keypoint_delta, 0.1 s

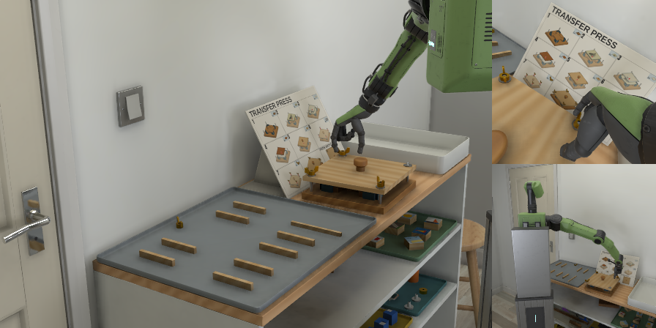R 292 666 2143, 0 99 -14, -87 7 49, 40, tips 15 8 124, 16 84 126, 7 43 74, -10 40 66. Base. Camera 766, -1 31 95, 100 2 0

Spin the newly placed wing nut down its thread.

R503500507501502502495501511t500500500i499504500m500500500r501500500 B500500500
